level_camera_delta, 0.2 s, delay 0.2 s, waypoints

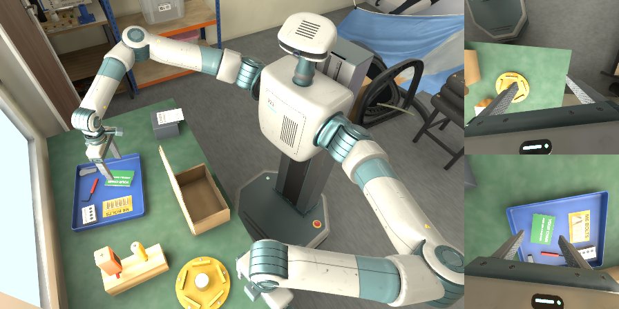R -475 928 678, 1 100 1, -5 1 -100, 92. L 61 814 182, 0 100 0, 63 0 -78, 128. Base. Camera 1815, -1 78 62, 100 1 0

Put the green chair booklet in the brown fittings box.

R499507498499499500500 L501500500500500500500 B501500500
